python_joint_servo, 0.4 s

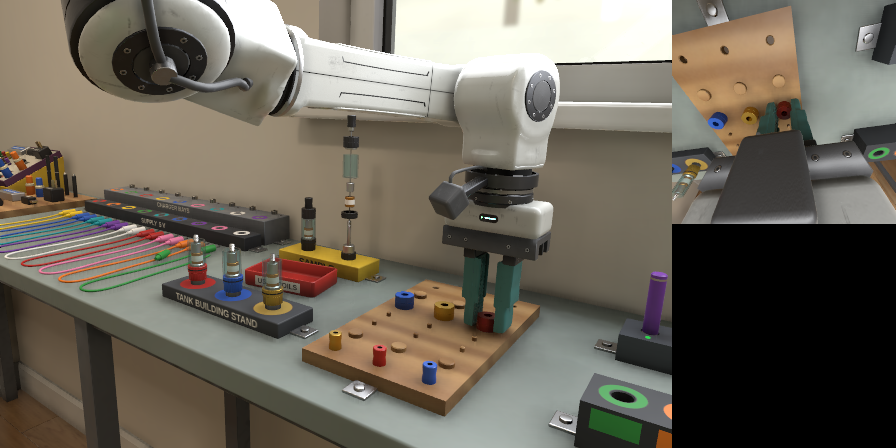R joints -68 49 88 81 -49 -86 -18, 776 132 30, -1 0 -100, 7 -100 0, 21. Torso joints 505. Base. Camera 277 -80 246, 74 63 -23, 65 -76 2
arm.servo_j([-1.186, 0.856, 1.537, 1.419, -0.858, -1.505, -0.319])
arm.gripper.move(0.021)
torso.move(0.505)
base.move(0.000, 0.000, 0.000)

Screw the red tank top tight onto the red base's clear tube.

arm.servo_j([-1.266, 0.809, 1.390, 1.549, -0.798, -1.691, -1.020])
arm.gripper.move(0.011)
